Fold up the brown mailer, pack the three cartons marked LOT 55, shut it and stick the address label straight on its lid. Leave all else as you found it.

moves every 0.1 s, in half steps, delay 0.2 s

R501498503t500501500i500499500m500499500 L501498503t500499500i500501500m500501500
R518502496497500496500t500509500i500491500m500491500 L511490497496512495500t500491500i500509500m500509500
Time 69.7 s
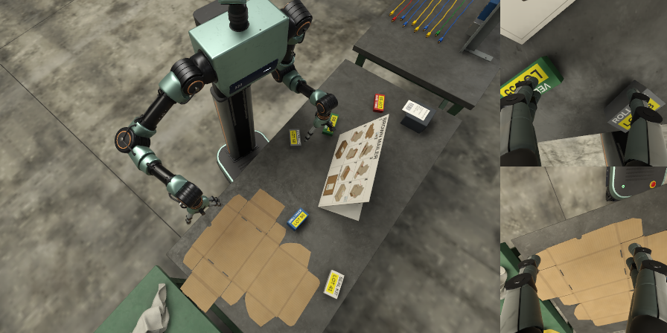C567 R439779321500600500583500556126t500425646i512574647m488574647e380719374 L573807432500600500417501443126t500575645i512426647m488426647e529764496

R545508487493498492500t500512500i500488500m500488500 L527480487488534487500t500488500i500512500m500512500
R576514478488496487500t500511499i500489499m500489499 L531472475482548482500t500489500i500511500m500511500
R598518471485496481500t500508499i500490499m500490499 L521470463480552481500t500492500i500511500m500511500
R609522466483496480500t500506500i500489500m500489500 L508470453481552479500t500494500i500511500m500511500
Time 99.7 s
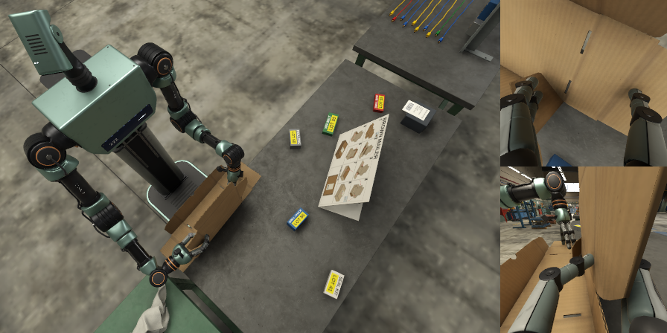C567 R436793300569506572573495431000t500508639i512521645m488521646e350754311 L467813360492596473527528592126t500577645i512426646m488429647e411764427

L510492530506500496500
L519486564519496494500
L523490586524468497500t500501499
L522498594523434498500t500502499
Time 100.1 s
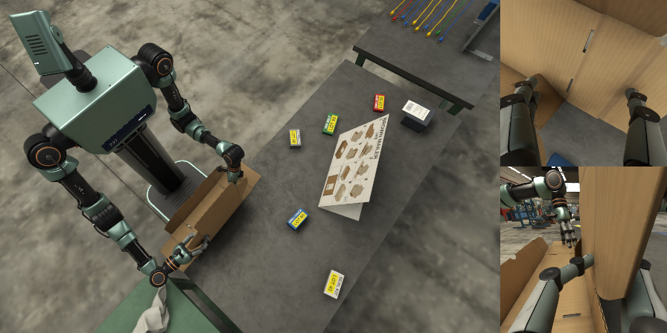C567 R437793300569506572573495431000t500508639i512522645m488521646e350754311 L469812364494597478526523594126t500572647i512426646m488425646e411764428

L509504588522410500500t500503499m500501500
L495506572521398504500
L484508557519390507500m500501500
L480510544517388511500
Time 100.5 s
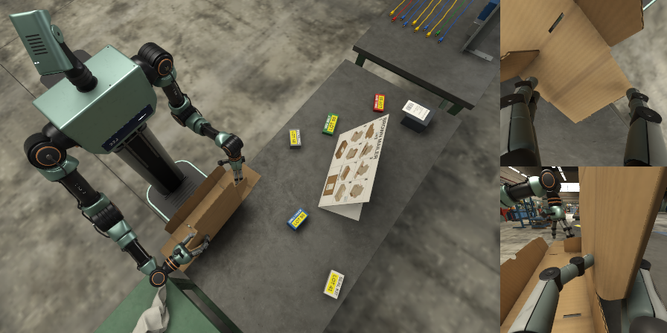C567 R436793300569506572573495431000t500508639i512521645m488521646e350754311 L471812382502600493467507594126t500575646i512426646m488425646e409765437

L478516525513388514500
L481522506511388514500
L488520485505402512500
L491514469502424505500
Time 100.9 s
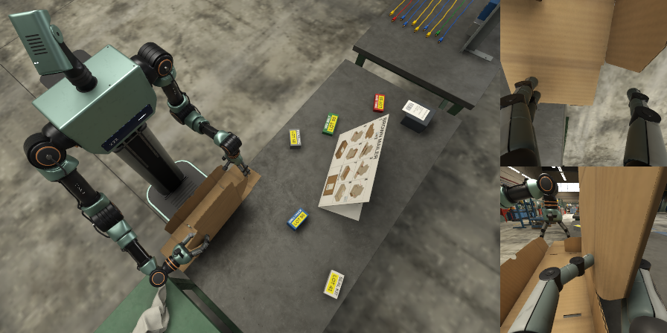C567 R436793300569506572573495431000t500508639i512521645m488521646e350753311 L466816389494600502408494539126t500575646i512426646m488426646e409765438

L497506462501434503500
L501500458498434504500
L505498460499438506500
L507496461498442508500m500502501
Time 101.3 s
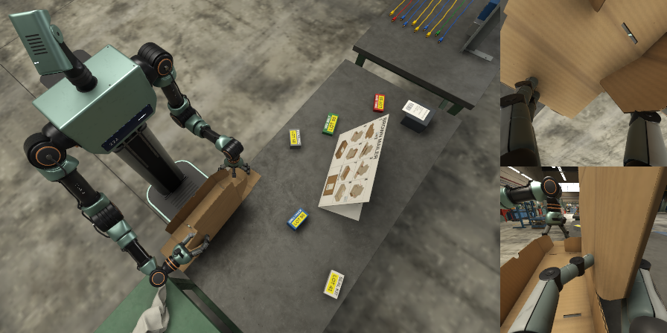C567 R436793300569506572573495431000t500508639i512521645m488521646e350753311 L465817382491600499401491493126t500575646i512426646m488425646e410765434

L496494460495452513500t500499500
L480490456492462516500i500501501
L464488457491480518500t500502498m500503501
L456488464491496518500t500503498
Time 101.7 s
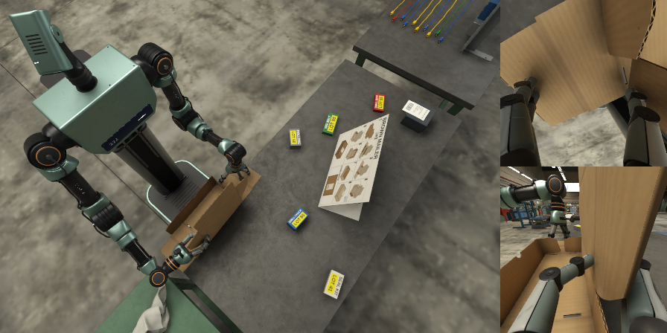C567 R437793300569506572573495431000t500508639i512522645m488521646e350753311 L464815372484598491413482453126t500572647i512424646m488424646e413764428

L455490473492508516500t500504498
L464494482495514511500m500502501
L478498491496512507500t500503499i500502501
L492500498i500503501
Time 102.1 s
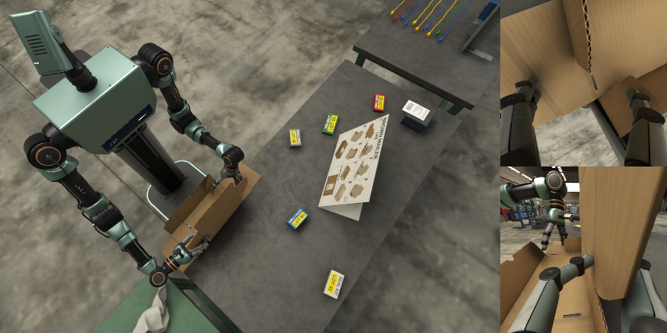C567 R437793300569506572573495431000t500508639i512522645m488521646e350754311 L455813366474596487415471457126t500575645i512425646m488427647e410763424

Lm500501501
Lt500501500
L501500503497502501500t500496501i500505500m500504500
L508488506491504500500t500486501i500512500m500512500
L518472514483508498500
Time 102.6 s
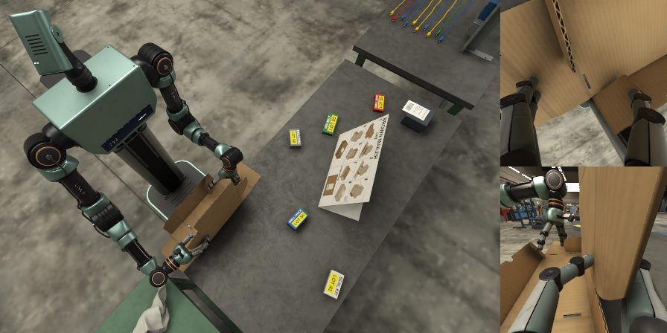C567 R436793300569506572573495431000t500508639i512521645m488521646e350754311 L454813365473595487414470459126t500576645i512427647m488426647e409763424

L525454526472512497500t500489500i500510499m500510499
L523444534462516496500t500493499i500510499m500510499
L511442528444526496500t500495500i500511500m500511500
L497446514427534494500t500495500i500512500m500512500
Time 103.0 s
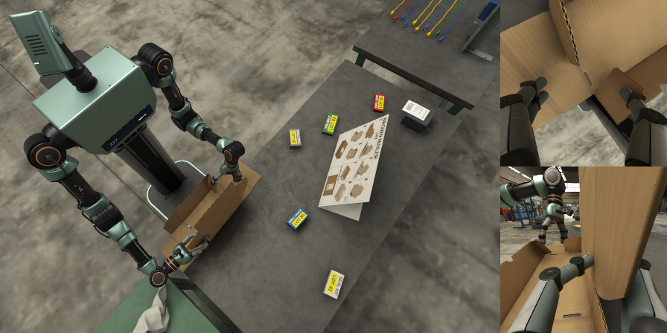C567 R437793300569506572573495431000t500508639i512522645m488521646e350754311 L458806369473593475411466470103t500561646i512441647m488441647e415764437

L488458501419536492500t500494500i500512500m500512500
L486468488414536492500t500492500i500512500m500511500
L486480479416536493500t500491500i500512500m500512500
L484492474416536493500t500491500i500505500m500505500
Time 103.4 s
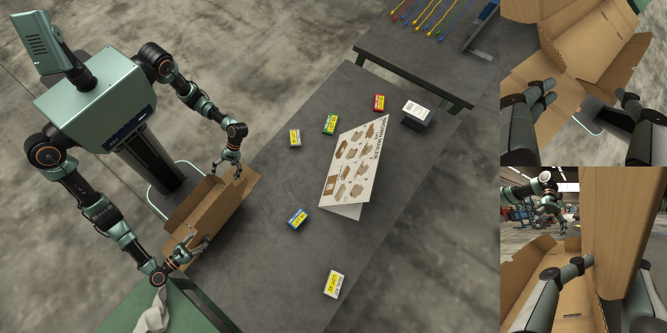C567 R436793300569506572573495431000t500508639i512521645m488521646e350754311 L457795370466571438407466512082t500554646i512455647m488455647e420760463

L481502470419534492500t500491500i500505500m500505500
R499516506 L481508470425530493500t500491500m500503500
L485514477438526493500t500495500m500503500
R499516506 L489520483457518496500t500492499i500508499m500508499
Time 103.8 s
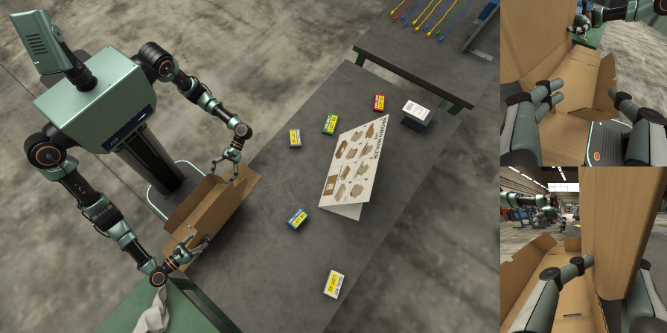C567 R436793300569506572573495431000t500508639i512521645m488521646e350753311 L453793364450529419414490550062t500543646i512464647m488463647e421761458

L492524489475512496500t500499500i500501500m500501500
L496524495t500497500i500499500
L498520499t500499500
L502514501500500500500
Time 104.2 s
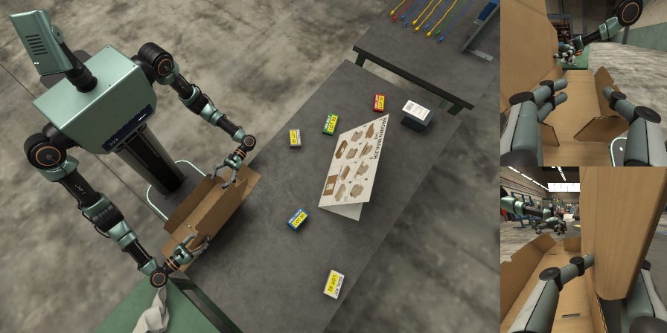C567 R437793300569506572573495431000t500508639i512522645m488521646e351753311 L450797361440507420421508560052t500537645i512468646m488467647e425762448

L508508497
L515506488
L522508480
L525512472
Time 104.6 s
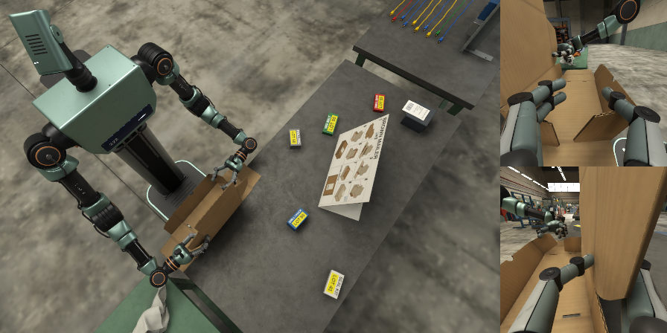C567 R437793300569506572573495431000t500508639i512522645m488521646e351753311 L451799360440506420421508560053t500536645i512466646m488466647e426762446

L521512472
L506512474
L491510478
L484510478t500501501
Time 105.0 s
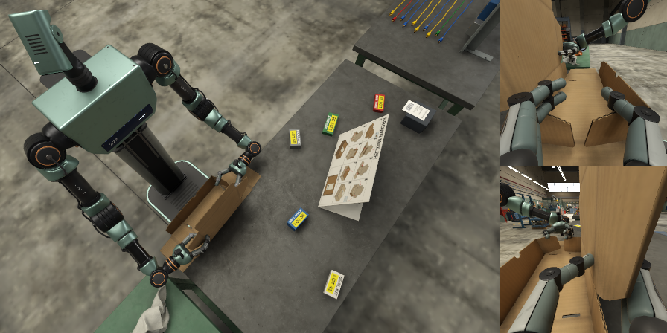C567 R437793300569506572573495431000t500508639i512522645m488521646e351753311 L456801354440507420421508561052t500535645i512466646m488466647e431761438

L484512478
L487512482
L488512487
Lt500501500
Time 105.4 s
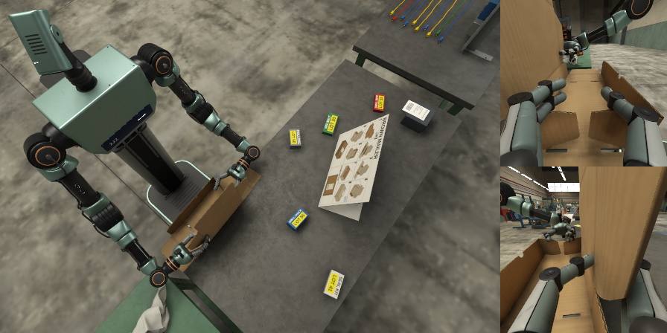C567 R437793300569506572573495431000t500508639i512522645m488521646e351753311 L453801349440507420421509560052t500535646i512466646m488466647e429761435

L496510500
hold
hold
R497514505t500515489i500484494m500480492 Lt500501499
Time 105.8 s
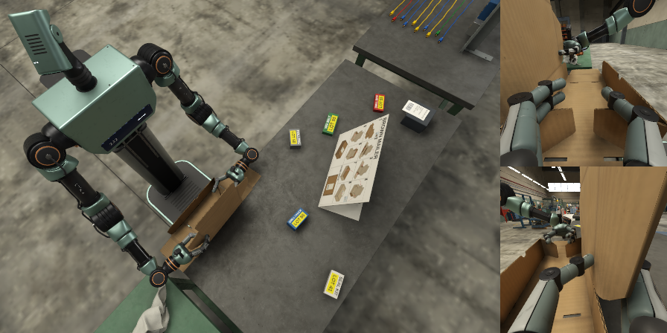C567 R437793300569506572573495431000t500508639i512522645m488521646e351753311 L452802348440507420421510560053t500535646i512466646m488464647e429761434

R498512504t500507496i500492498m500491498 Lm500502499
R496510503t500499500i500501500m500500501 Lm500503499
R492508498t500498500i500502500m500502500
R480504486t500497500i500502500m500502500 Lm500502500
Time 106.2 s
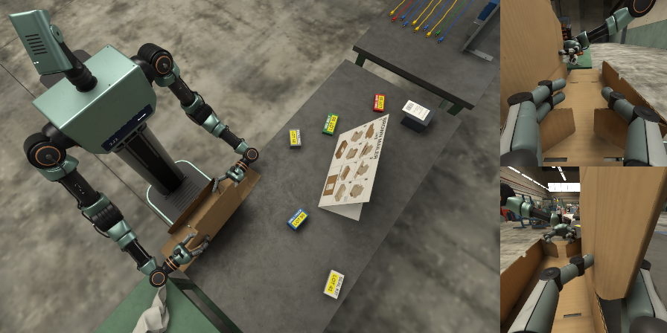C567 R436793300569506572573496431000t500507640i512522645m488521646e350753311 L452802348440507420421510560053t500535645i512466646m488464647e429761434

R467496472t500497500i500503500m500503499
R451500459t500483502i500509500m500509499
R442506455497500501500t500470504i500518501m500520499 Lm500499501
R450504457481498511500t500466505i500524501m500530499
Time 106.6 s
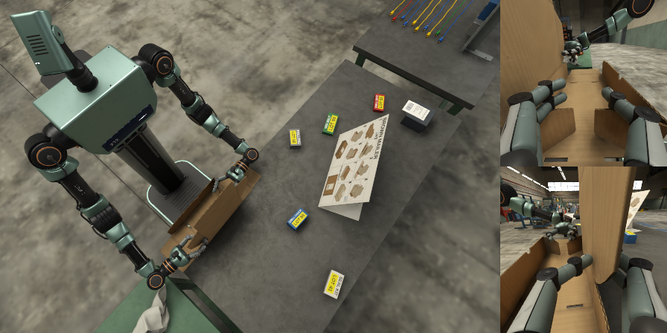C567 R432794296568507573573497432006t500503640i512526646m488526646e347752308 L452802348440507420421510560052t500536645i512466646m488467646e429762435

R466498469463496519500t500463503i500528501m500529500
R474498476452496523500t500465501i500527500m500523500
R472504472441494528500t500469500i500519500m500520500 Lt500501501
R468512466431492534500t500470499i500514499
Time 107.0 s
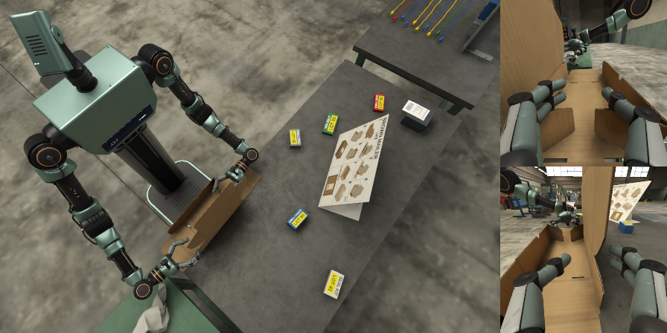C567 R422795287566526571575492434078t500461646i512555648m488557646e337753306 L452802348440507420421510560053t500536645i512466646m488466647e429762435

R471520465427492537500t500481500i500508499m500507500
R474524467425494536500t500491500m500502500
R481530472428494535500t500496499
R484538478431494534500
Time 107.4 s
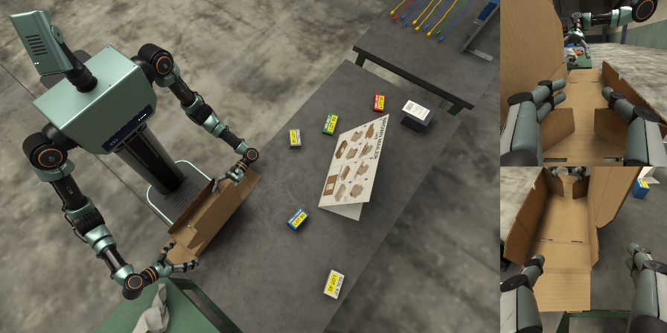C567 R416799280552567553581482444126t500429646i512572647m488573646e331755308 L452802348440507420421510560053t500536646i512466646m488466647e429762434

R492542489436494533500
R499542497439494532500t500499500
R501540503454496524500
R500536504478498513500
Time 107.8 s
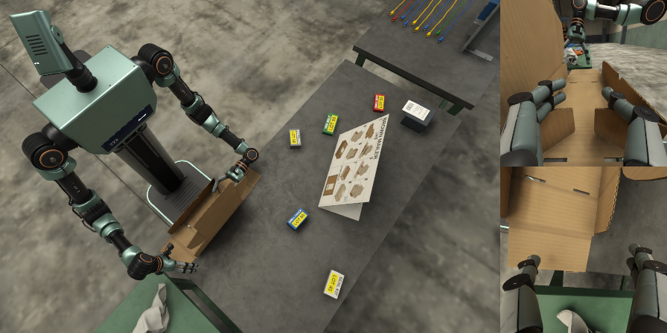C567 R412808274528596507589477459126t500425645i512574646m488574646e337761324 L452802348440507420421510560053t500536646i512466646m488466647e429762434

R501528512494482504500 Lt500500499
R507516526499456502500 Lm500500499
R507508539500438500500
R502504544500430500500
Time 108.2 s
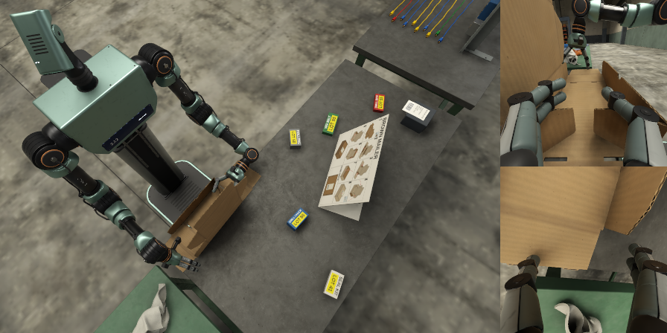C567 R412815276520598494594479473126t500424645i512574646m488574646e340762331 L452802348440507420421510560052t500535645i512466646m488466647e429762434

R497504546500428500500
R494504546503430499500t500501500
R498502548504440497500
R510502555503452495500t500502501
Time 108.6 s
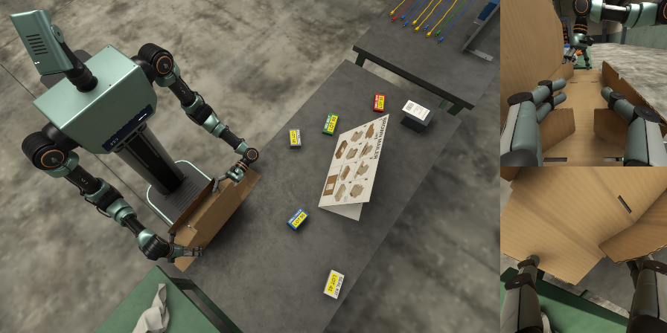C567 R413815283520598502597480516126t500424645i512574646m488574646e341763333 L452802348440507420421510560052t500535645i512466646m488466646e429762434

R527498557504466493500i500502500 Lt500502501m500499501
R540494550507480490500t500505502
R544494538508492488500
R539494524508500488500t500505502m500504499
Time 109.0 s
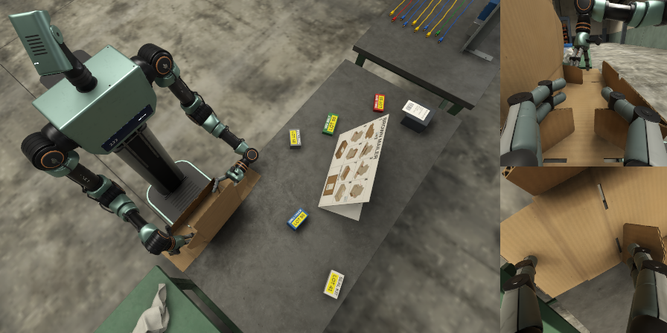C567 R415815293519598510585478548126t500422644i512573647m488573647e343763338 L452802348440507420421510560052t500535645i512466646m488465646e429762434

R526496515507502490500t500506502i500499500 Lm500501500
Rm500504499
R488496494499500502500t500506503m500504499 Lm500502500
R457488474494500512500
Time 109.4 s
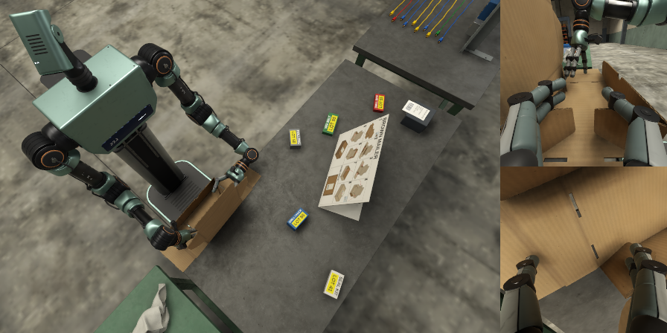C567 R422813299525596515582471549126t500424645i512574647m488573647e347763341 L452802348440507420421510560054t500536646i512466646m488464647e429762434

R431488458490520520500t500499500
R418496454491554522500t500497499
R415502464494582521500m500499500 Lt500500499
R425504480496598521500t500498499m500498500
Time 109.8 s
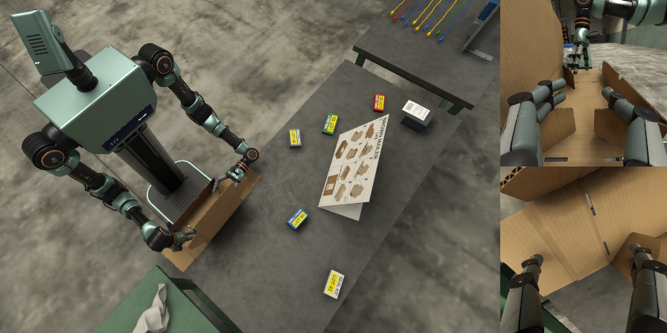C567 R412812293516598508589482541126t500428647i512574647m488576646e340764339 L452802348440507420421510560053t500536646i512466646m488465647e429762434

R437506497501606521500
R448508509504612518500m500499500
R463512515509612518500
R480520517512612515500
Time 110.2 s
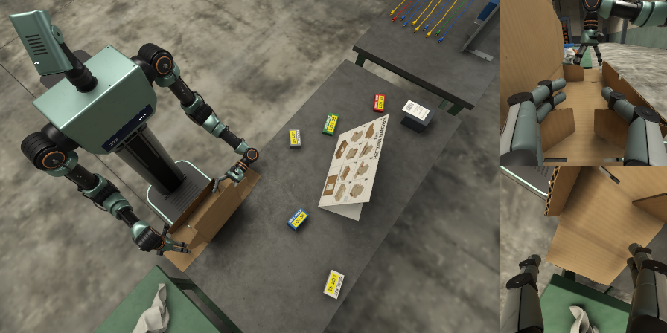C567 R396813289503600500595497470126t500425646i512574647m488574646e333765340 L452802348440507420421510560052t500535645i512466646m488465647e429762434

R501522516510602512500 Lm500502499
R520516517506582505500
R537508516502572501500 Lt500501501
R541502512502568501500
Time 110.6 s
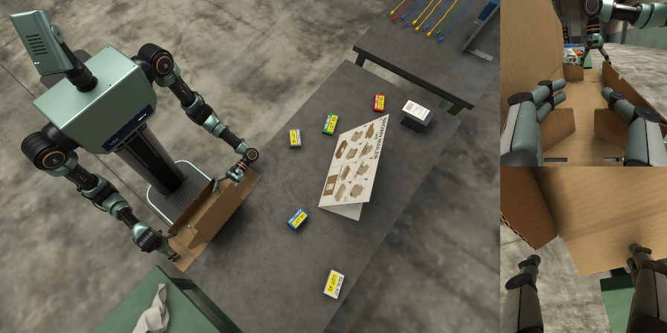C567 R393817293496600508547509412126t500425646i512574647m488574646e336764339 L452802348440507420421510560052t500535645i512466646m488466646e429762434

R539500507506564501500 Lm500500501
R539498502509560500500i500501500m500499501
R538496508513552500500
R540494523517542497500m500498501
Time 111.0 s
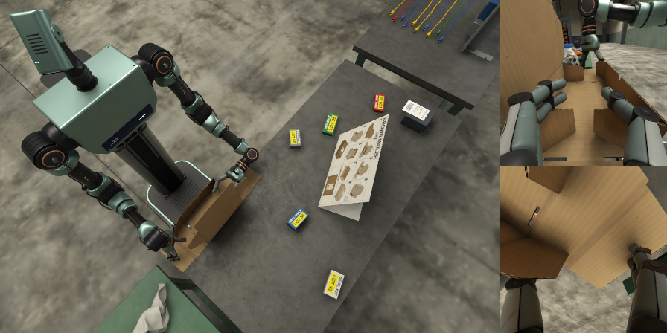C567 R402817295500599511501511401126t500425646i512573647m488575646e342764339 L452802348440507420421510560052t500535646i512466646m488466646e429761434

R539492538521528495500t500498499 Lt500502500
R534488551522510496500
R526490554521496495500t500496498i500496501m500495502
R517494547516486495500m500495502 Lt500501500m500500499
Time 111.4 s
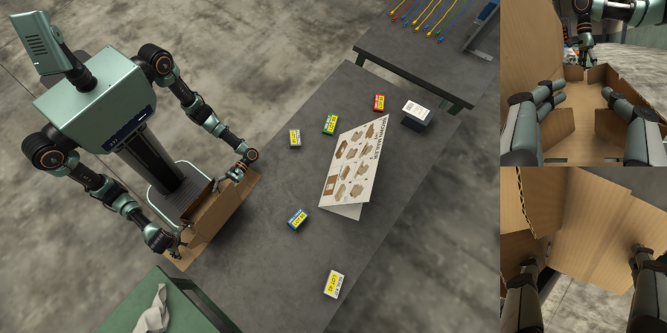C567 R410815300505598520475521406126t500427646i512577646m488577646e347763339 L452802348440507420421510560053t500536646i512466646m488466647e429762434

R504488531511486497500i500496502m500495502
R490476506507492499500
R471456485505496496500i500499500m500499500
R450436470500500491500m500501500
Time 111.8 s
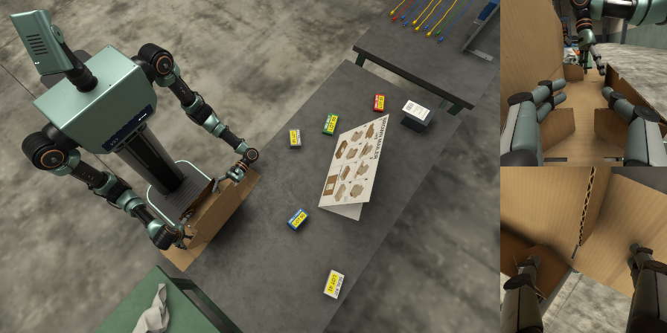C567 R413812308506595529482530406126t500425645i512574647m488573647e348763341 L452802348440507420421510560053t500536646i512466646m488466646e429762434

R448444474498502490500i500501499m500502499
R473470486t500500501 Lt500500499
R492492498t500501501i500501500 Lm500500501
hold
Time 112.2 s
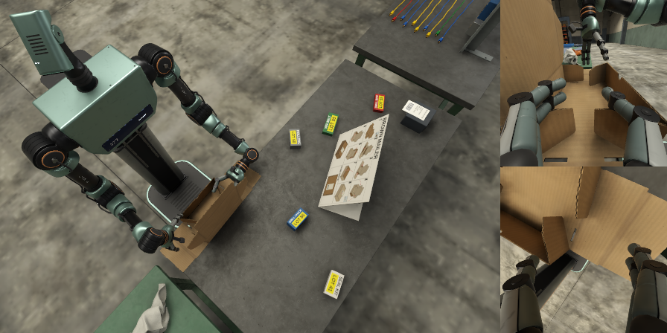C567 R405802303510595529483530406126t500423645i512573647m488573647e339764336 L452802348440507420421510560053t500536646i512466646m488466646e429762434

R502500501 Lt500501500
Rt500501500
R496498498500502500500 L496510500 B500500502
R493498496 L493510496501502503500t500501501 B500500505
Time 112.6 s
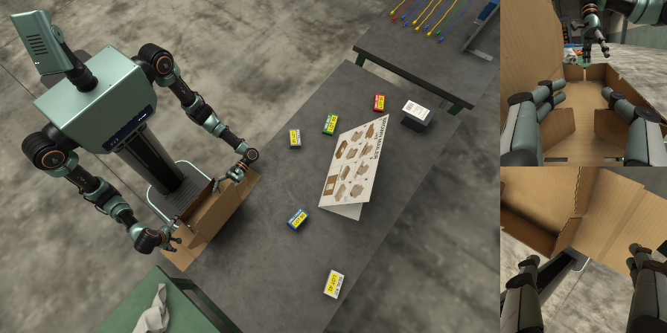C567 R404801303511595529483531406126t500424646i512574647m488574647e338764335 L452802348440507420421510560052t500535645i512466646m488465647e429762434

R488500494500504500500 L491508491501504503500 B500499508
R485500495500504500500 L490508488503504504500 B499499511
R481500493500506500500 L489508483503506504500 B499499515
R478500491500506500500 L485508481501506503500 B499499517
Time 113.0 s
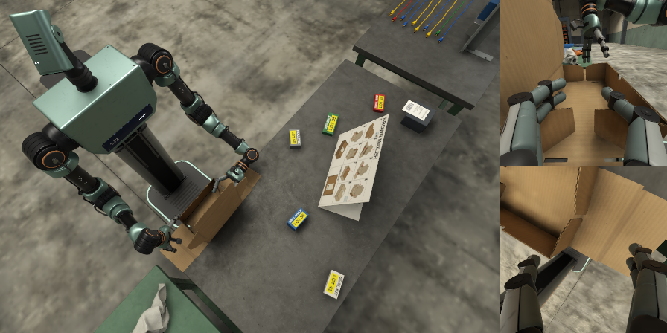C567 R404801303511595529483531406126t500425645i512574647m488574647e336764333 L452802348440507420421510561053t500536646i512466646m488465647e428761433

R474498489500508500500 L486508479501508503500 B499499519
R475498487500508500500 L485508477501508503500 B499499520
R472500488500508500500 L484508474502508501500 B500498522
R471500487500508500500 L484508474502508501500 B499498523
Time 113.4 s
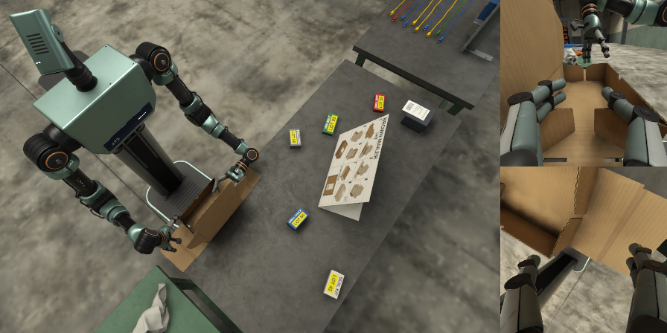C567 R404801303511595529483531406126t500425645i512574647m488574647e333763328 L452802348440507420421510561053t500535646i512466646m488466647e428760432

R471500485500510500500 L482508473503510504500 B499498523
R472498488500510500500 L483508476503510504500m500500499 B499499522
R472498488500508500500 L483508476501508503500 B499499521
R476500490500508500500 L487508478501506503500 B499499520
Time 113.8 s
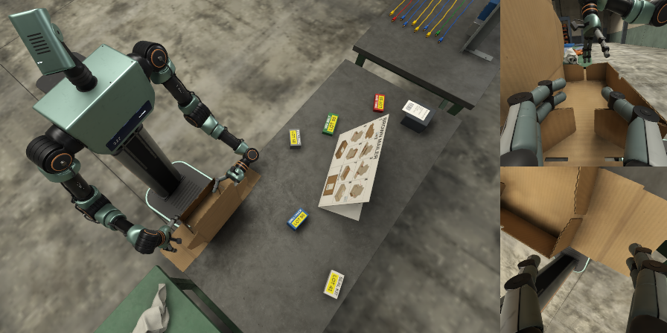C567 R404801303511595529483531406126t500425645i512574647m488574647e329761322 L452802348440507420421510560053t500535646i512466646m488466647e428758429

R478498491500506500500 L487508482501506503500t500501499 B499498518
R479500492500506500500 L488508485503506504500 B500498515
R484500492 L489508486503506504500 B500499513
R489500495501504498500 L491510491 B500500511
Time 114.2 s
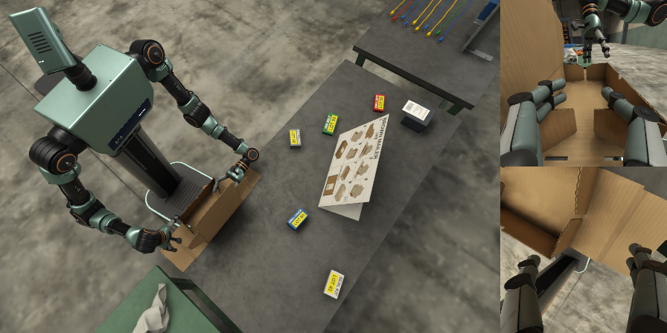C567 R404801303510595529483530406126t500425645i512574647m488574647e325759316 L452802348441507420420510560052t500535645i512466646m488466646e428756428

R495498497 L493510496501502503500m500499500 B499500507
R496498500500502500500 Lt500501501m500499501
R497498501
Lm500499501
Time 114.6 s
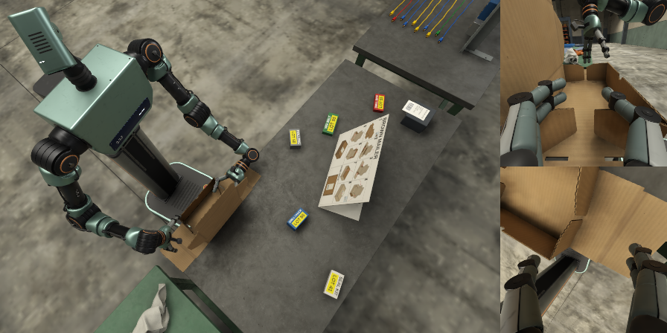C567 R404801303511595529484531406126t500425645i512574647m488574647e324757313 L452802348441507420420510560052t500535645i512466646m488466646e429754427

hold
L497508505
hold
hold
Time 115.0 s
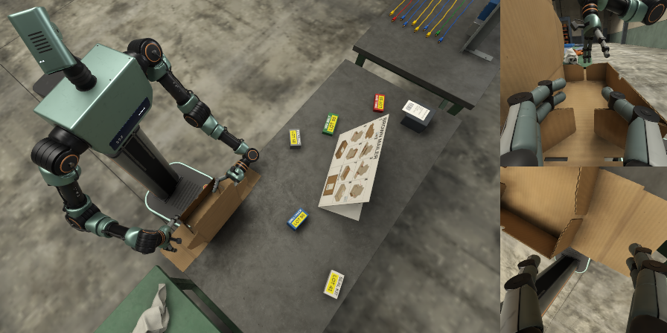C567 R404801303511595529483531406126t500425645i512574647m488574647e324758313 L452802348440507420421510560053t500536646i512466646m488465647e429754427

R476500490499488484500t500505500i500495500m500495500 L499498502500500500500
R450500479499474466500t500512500i500488500m500488500
R436504481500470460500t500512500i500488500m500488500
R434512493501470462500t500510500i500489500m500489500 Lm500501499
R436520503501470462500t500507500i500489500m500489500 Lt500500499m500502499
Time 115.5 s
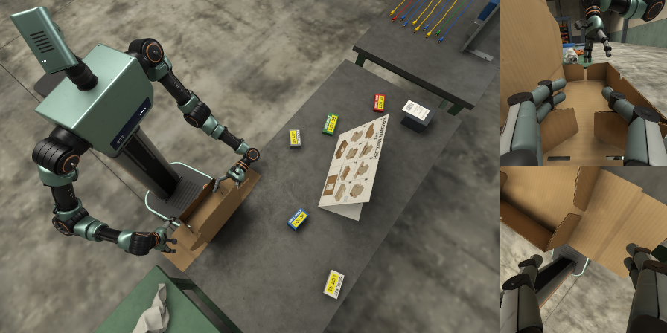C567 R400802301519593530495531405120t500431646i512568647m488567647e312750305 L453801348440507420421511560054t500536646i512466646m488464647e428755427

R436522508501472462500t500505500i500489500m500489500 Lt500499499
R437524508501474462500t500505500i500489500m500489500 Lm500502500
R444526505499474462500t500506500i500489500m500489500 Lm500502500
R453530503499474463500t500508500i500489500m500489500
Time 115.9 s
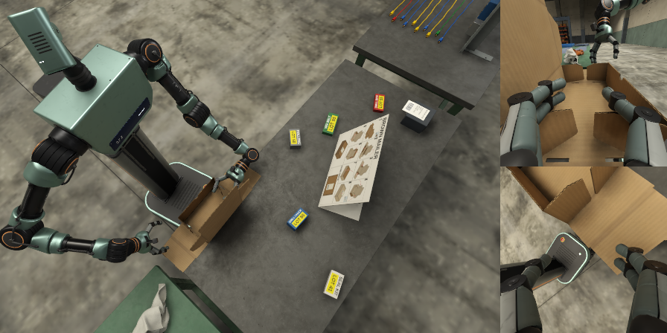C567 R384806301538584538528529408092t500443646i512552647m488551647e291718288 L452801348440507420421511560053t500536645i512466646m488465646e429755427

R461530505498474465500t500509500i500496500m500496500 Lm500502500
R462532508499472463500t500509500i500495500m500495500 L498504504t500500501
R458534508499468462500t500509500i500496500
R458536508500468460500t500498500i500499500m500499500 Lm500502500
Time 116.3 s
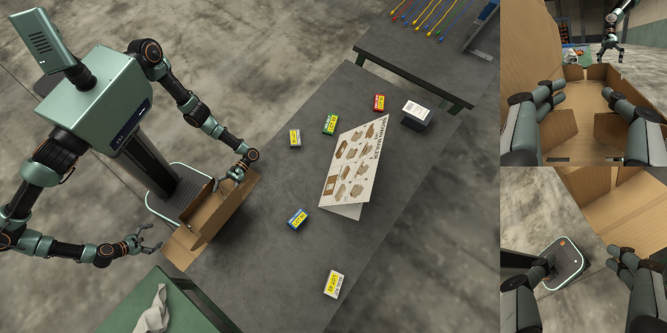C567 R375812301551573546551517416072t500452646i512542647m488541647e287719293 L452801348440507420421511560053t500536645i512466646m488465646e429754427

R463542506499466459500t500508499i500490499m500490499
R475552501493464461500t500504500i500499500m500499500
R486560497491464464500
R490564497490464466500t500501500i500503500m500503500 Lm500503501
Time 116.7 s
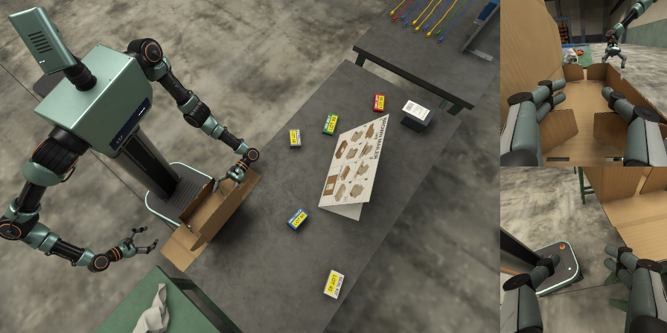C567 R367819302558558557570502428064t500456646i512537647m488537647e288729301 L452801348440507420421511560053t500536646i512466646m488465646e429754427

R500562491491470473500
R519552476492484489500
R534532464493494501500 Lt500499500m500502500
R539500464
